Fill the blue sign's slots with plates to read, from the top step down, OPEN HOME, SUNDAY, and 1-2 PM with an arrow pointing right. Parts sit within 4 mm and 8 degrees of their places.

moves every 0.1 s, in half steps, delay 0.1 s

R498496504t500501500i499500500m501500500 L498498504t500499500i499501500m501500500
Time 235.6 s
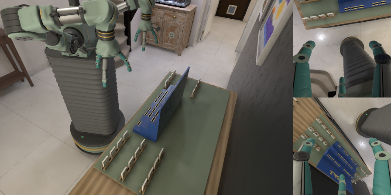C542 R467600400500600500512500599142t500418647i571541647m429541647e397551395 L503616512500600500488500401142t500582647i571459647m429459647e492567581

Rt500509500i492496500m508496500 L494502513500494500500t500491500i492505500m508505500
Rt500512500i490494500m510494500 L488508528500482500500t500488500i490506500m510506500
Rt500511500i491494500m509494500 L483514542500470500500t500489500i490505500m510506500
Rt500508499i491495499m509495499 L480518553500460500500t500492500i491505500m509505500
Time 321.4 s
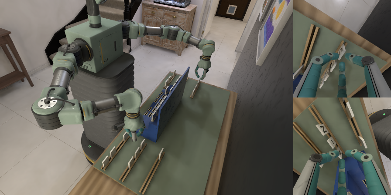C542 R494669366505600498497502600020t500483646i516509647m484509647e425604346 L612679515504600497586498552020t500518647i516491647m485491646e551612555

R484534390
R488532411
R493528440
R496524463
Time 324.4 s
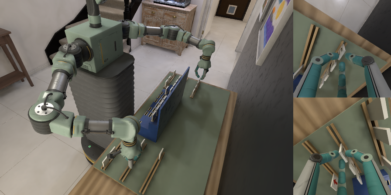C542 R492684346504600498497502600020t500483646i516509647m484509647e419610345 L612679515504600497586498552020t500518647i516491647m485491646e551612555

hold
Ri499500500m501500500
Rt500504501i495497500m505498500
hold
Rt500504501i495497500m505497500
Rt500506500i495497500m505497500
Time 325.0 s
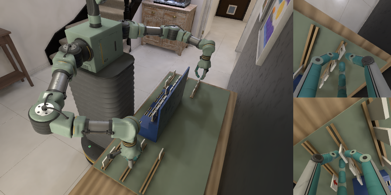C542 R492684346504600498497502600013t500485647i513507647m487507647e420610345 L612679515504600497586498552020t500518647i516491647m485491646e551612555

Rt500506499i499500499m505497499
Rt500507499i499500499m501500499
Rt500503499i497498498m502499499
Rt500505497i489493495m508496496
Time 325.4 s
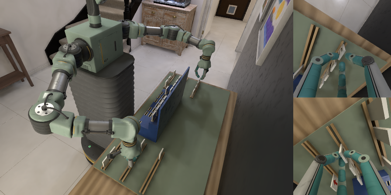C542 R492684346504600498497502600007t500491647i512508648m491505647e420610345 L612679515504600497585498552020t500518647i516491647m485491646e551612555

Rt500508495i483489491m514492492
Rt500512492i480487487m517491489
R498490501t500512493m515494490
R498478501i481489488m515495491
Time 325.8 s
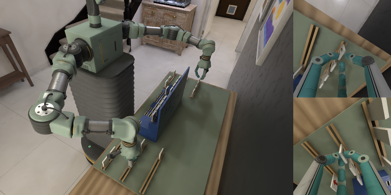C542 R492684346504600498497502600002t500492646i511506647m493502645e420610345 L612679515504600497585498552020t500518647i516491647m485491646e551612555

R496460509i482489489e502478499
R492442518m514496492
R485436544
R475442575
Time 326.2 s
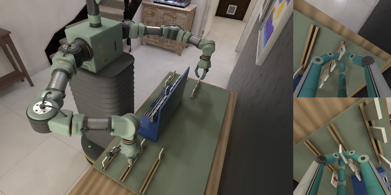C542 R491679347505600498497502600002t500492646i511507647m494502645e419607345 L612678515504600497586498552020t500518647i516491647m485491646e551612555

R473454606i482487488m515496492
R480462627
R495470637500500500500
R512474639
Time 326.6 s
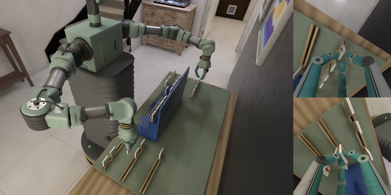C542 R488671361505600497497503600002t500492646i511506647m494502645e417604345 L612679515504600497585498552020t500518647i516491647m485491646e551612555

R529476637500500500500m515497491
R541476635e613498520
R550478634e627492529
R555476631e632494538
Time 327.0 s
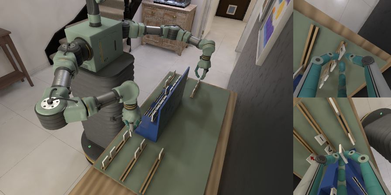C542 R491667383505600497497503600002t500492646i511506647m494502645e429604346 L612679515504600497585498552020t500518647i516491647m485491646e551612555

R561478629i482487488m515498492
R564478627
R568478625499500498500t501511495
R569478624
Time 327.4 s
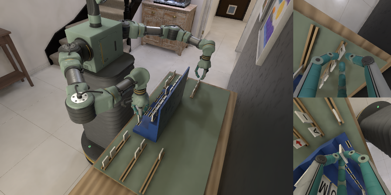C542 R501664404505600497497503600002t500492646i511506647m494502645e451603354 L613679515504600497585498552020t500518647i516491647m485491646e551612555

R573480622
R575482621
R575484614
R572488604t501510494i482486487m515499492
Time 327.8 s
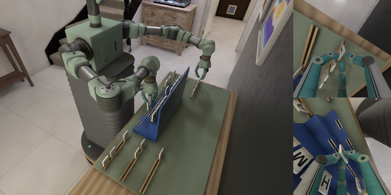C542 R513661424505600496497504600002t500493646i511506647m494503645e472603367 L613679515504600497585498552020t500518647i516491647m485491646e551612555

R566492585
R557498563
R543502538t500511493i481489488m514492490
R531506520
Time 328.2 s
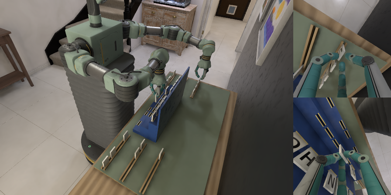C542 R525660439505600496497504600002t500493646i511506647m494503645e485602381 L613679515504600497585498552020t500518647i516491647m485491646e551612556

R519506506
R511504499
R504500498501500497500m514493491
hold
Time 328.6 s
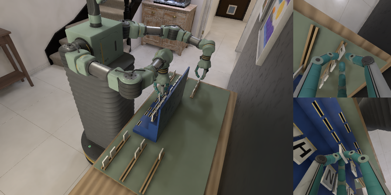C542 R530661441505600496497504600002t500492646i511507647m494502645e487603385 L613679515504600497585498552020t500518647i516491647m485491646e551612556

hold
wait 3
R496498497
hold
hold
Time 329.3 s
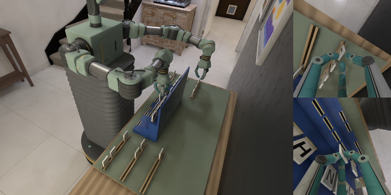C542 R530661441506600497497504600002t500492646i511507647m494502645e487603384 L613679515504600497585498552020t500518647i516491647m485491646e551612556

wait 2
R496500500503496501500 L497502499
R493504499504494503500 L498506501502500499500
R493508499504494503500 L500510500
R495510498503496501500 L500510500501498497500
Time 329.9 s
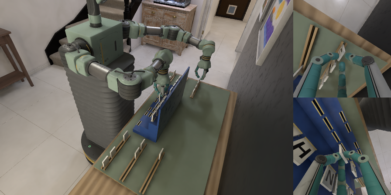C542 R530662441505600498495502600002t500492646i511507647m494502645e487603384 L613680515504600497586498552020t500518647i516491647m485491646e551612555

R497512499 L497512499
R499512498 L497512499
R501510497498500496500 L496512500
R503508496 L497512499
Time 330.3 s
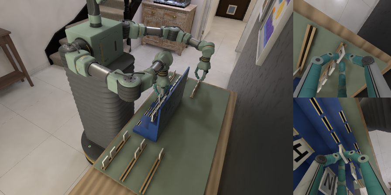C542 R530664441505600499494501600002t500492646i511507647m494502645e487605384 L613682515505600497585497553020t500518647i516491647m485491646e551614555

R503506496497500495500 L496510500
R503506496
R503504496498500496500
R501502497
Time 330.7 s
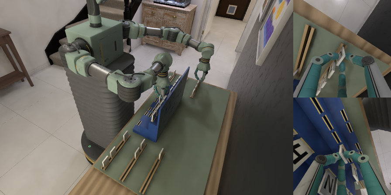C542 R530666440507600498494503600002t500492646i511506647m494502645e487606384 L613684515505600497585497553020t500518647i516491647m485491646e551615555

R499500498
L497496499
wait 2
Rt500508496i487492493m510495494 Lt500494500i496503500m504502500
Rt500502499i496498498m503499498
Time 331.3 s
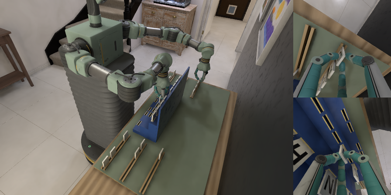C542 R531666440508600497494503600002t500492646i511506647m494502645e487606384 L613684515505600497585497553020t500518647i515491647m485491646e551615555

Rt500499500i501500500m499500500 Lt500494500i496503500m504503500
Rt500498500i502501500m498501500 Lt500494500i495503500m504503500
Rt500497500i502501500m497502500 Lt500494500i499500500m504503500
Rt500496500i503502500m496503500 Lt500500499m505502500
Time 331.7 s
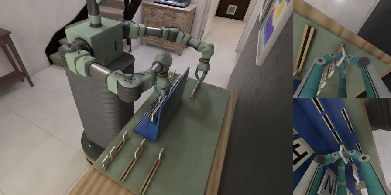C542 R531666440508600497494503600007t500490646i513508648m492502645e487606384 L613684515505600497585497553008t500511647i512493647m489494647e551615555

Rt500492500i505503499m494505501 Li500500499m505502500
Rt500494500i503501499m495505501 Lm505503500
Ri501500499m496504501 Lt500496499i495503498m504502498
Lt500491496i489506494m509505493
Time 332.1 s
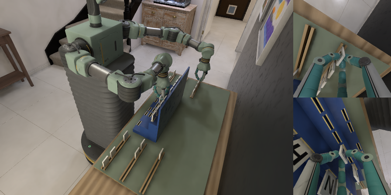C542 R531666440508600497494503600019t500483646i517510647m486507646e487606384 L613684515505600497585497553007t500511646i513493647m493497648e551615555

Lt500487494i483510490m514507489
Ri499500500 Lt500487493i482510489m515508489
R497494499 L495492498
R497480499 L495482498
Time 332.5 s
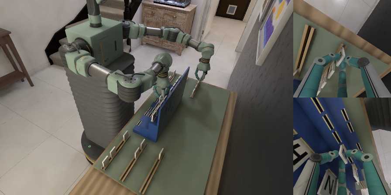C542 R531666440508600497494503600020t500482646i516509646m485508647e487606384 L613684515505600497585497553002t500507645i511493646m494497645e551615555

R493464495 L494466497
R481452481 L485448497
R465452460 L467434493
R446462429 L433432486
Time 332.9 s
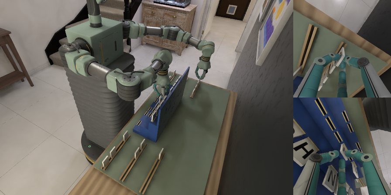C542 R530661439508600497494503600020t500482646i516509646m485509647e486603383 L612679515505600497585497553002t500507645i511493646m494498645e551613556

R432476405 L403436477
R423490387501502502500 L379446470
R419498380 L368452462
R420504377 L366458454
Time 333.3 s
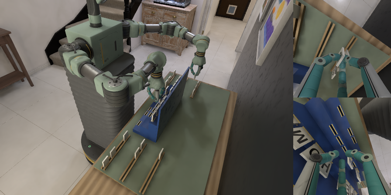C542 R519658424508600497494503600020t500482646i516509646m485509647e475600371 L598670511506600497585496553002t500507645i511493646m494498645e548608565

R422506376499502503500 L369462448
R423508375500502504500 L372464440
R425510375500504504500 L373466434
R430512372 L374470427
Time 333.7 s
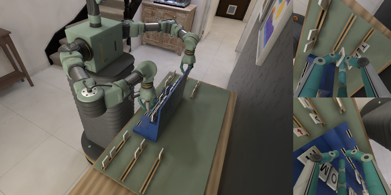C542 R507659404506600498495503600020t500482646i516509646m485509647e457600356 L577664502506600497585496553002t500507645i511493646m494498645e546606570

R439518371 L377472421
R454528373499502503500 L382476416
R474540380 L386480412
R503554401 L392484406
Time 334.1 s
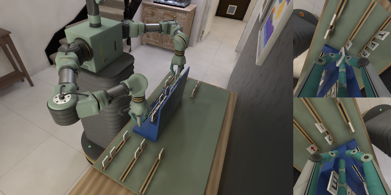C542 R498662383505600498497502600020t500482646i516509646m485509647e437601348 L557660490506600498585496553002t500507645i511493646m494498645e549606563

R527564424 L397488399
R535566451 L407492391
R532558471500502500500 L418496387
R522542486 L434500386
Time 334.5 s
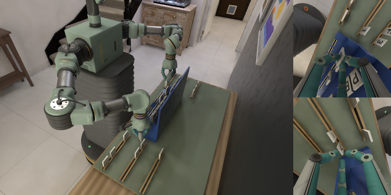C542 R502673371504600498497502600020t500482646i516509646m485509647e433606347 L542658473506600498585496553002t500507645i511493646m494498645e553607545

R512528496 L450504391
R505516502 L468508408
R502508504 L487510430
L500510454
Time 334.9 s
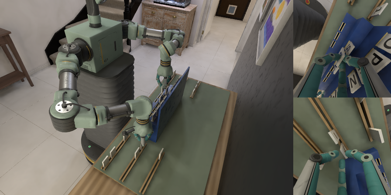C542 R504678369504600498498502600020t500482646i516509646m485509647e435609348 L534659455505600498585496553002t500507645i511493646m494497645e554608524

L506508474
L507506487
hold
L502500499
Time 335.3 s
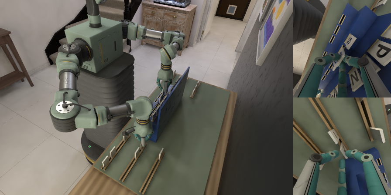C542 R504678369504600498498502600020t500482646i516509646m485509647e435610348 L535661450505600498585497553002t500507645i511493646m494498645e553609518

hold
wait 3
L500498504
R500496504 L501498506
L501500506
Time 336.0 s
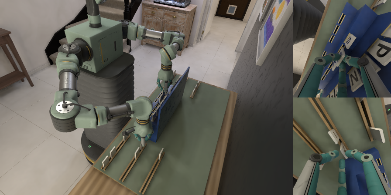C542 R504678369504600498498502600020t500482646i516509646m485509647e435610348 L535661450505600498585497553002t500507645i511493646m494498645e553609518

hold
hold
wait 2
R500502504 L499500503502502499500
R501506506498498501500 L501504502505504497500
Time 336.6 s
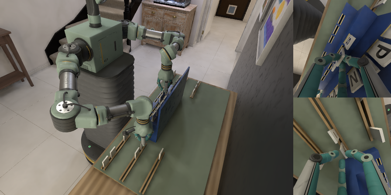C542 R504678370504600498498502600020t500482646i516509646m485509647e436610348 L535661450505600497585497553002t500507645i511493646m494498645e553609519

R501510506 L501508502505504497500
R501512506497498499500 L501510502
R500512504 L499510503
R500512504 L499510503
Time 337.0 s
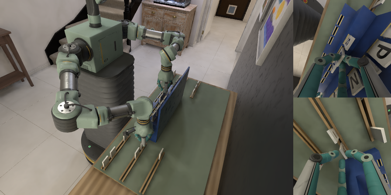C542 R505680370504600497497503600020t500482646i516509646m485509647e437610348 L536663450506600500586495551002t500507645i511493646m494498645e553609517

R499512503 L499510503499500498500
R499512503 L501510502498500496500
R499512503 L501508502
R499510503 L501508502498500496500
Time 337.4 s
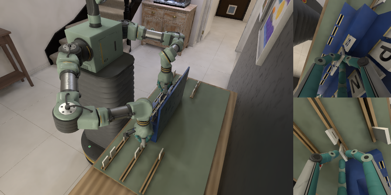C542 R505682370505600497497503600020t500482646i516509646m485509647e437612349 L536665450507600500586494551002t500507645i511493646m494497645e553610517

L501506502498500496500
L501506502
L501502502
hold
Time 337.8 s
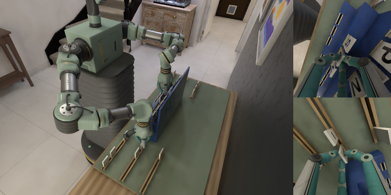C542 R505684370505600497497503600020t500482646i516509646m485509647e437613349 L536666450509600499586493551002t500507645i511493646m494497645e553611518

hold
Rt500504500i496497500m504498500 Lt500492496i488507493m510505493
Lt500498499i496502498m503502498
Rt500504500i496497500m504498500 Lt500501500i501500500m499500500
Rt500504500i496498500m505497500 Lt500502500i502499500m498499500
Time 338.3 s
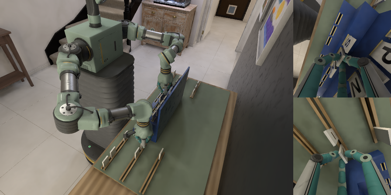C542 R505684370505600497497503600014t500485646i513508647m487507647e437613349 L536666450509600499586493551003t500508646i512493646m494497646e553611518

Rt500504500i495498500 Lt500503500i503499500m497498500
Rt500504501i500500499m505497500 Lt500505500i503498500m496497500
Rt500499500i500500499m506497499 Lt500508500i505497499m493495500
Rm506497499 Li503499500m494496501
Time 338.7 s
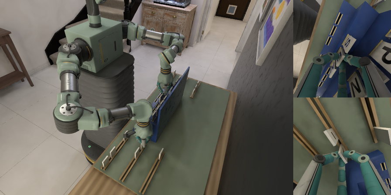C542 R505684370505600497497503600008t500488647i512507648m490505647e437613349 L536666450509600499586493551010t500511646i515491647m491496646e553611518

Rt500505498i492496497m506498497 Lt500504501i500501500
Rt500510495i486492493m510495492 Lm498498501
Rt500514493i480489489m516492488 Li498501500
hold
